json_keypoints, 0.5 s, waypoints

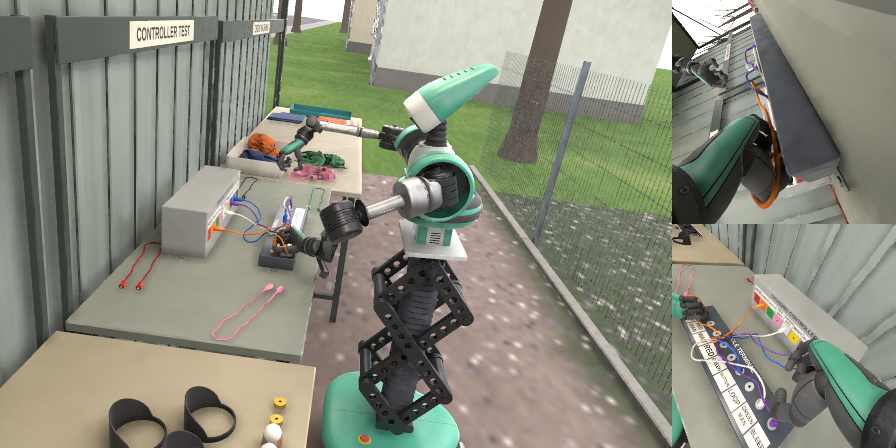R 486 -414 1036, -15 25 -96, 87 49 0, 16, tips 17 25 107, 17 68 108, 6 44 75, -10 41 66, -21 39 60. L 495 -28 882, 96 7 -26, -9 99 -9, 1, tips 16 -36 105, 18 -59 108, 7 -45 63, -10 -42 56, -22 -41 51. Base. Camera 322 1640 1646, -2 -93 -36, -99 -3 13
{"right": {"points": [503.8, -443.6, 1150.5, 470.4, -422.5, 1035.7, 501.9, -404.6, 1035.6], "thumb": [17.0, 25.0, 106.5], "index": [17.2, 68.5, 107.8], "middle": [5.8, 43.8, 74.6], "ring": [-9.8, 40.5, 66.1], "little": [-21.5, 39.2, 59.6]}, "left": {"points": [379.3, -36.3, 913.6, 493.8, -18.2, 881.1, 495.7, -38.8, 883.0], "thumb": [15.6, -36.1, 105.1], "index": [18.3, -58.7, 107.6], "middle": [6.6, -45.0, 62.9], "ring": [-10.1, -42.4, 56.2], "little": [-21.6, -41.4, 51.3]}, "base": [0.0, 0.0, 0.000]}

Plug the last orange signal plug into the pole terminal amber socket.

{"right": {"points": [506.3, -443.0, 1149.8, 472.8, -421.9, 1035.1, 504.1, -404.1, 1034.9], "thumb": [16.2, 25.1, 106.4], "index": [17.1, 68.2, 107.7], "middle": [5.6, 43.8, 75.3], "ring": [-9.8, 40.5, 65.8], "little": [-21.1, 39.5, 58.7]}, "left": {"points": [379.4, -34.0, 907.9, 493.7, -16.0, 874.6, 495.6, -35.8, 876.1], "thumb": [20.0, -52.5, 95.8], "index": [22.2, -40.2, 95.8], "middle": [6.6, -44.0, 64.9], "ring": [-10.1, -42.4, 58.2], "little": [-21.6, -41.4, 52.3]}, "base": [-0.1, 0.1, 0.000]}
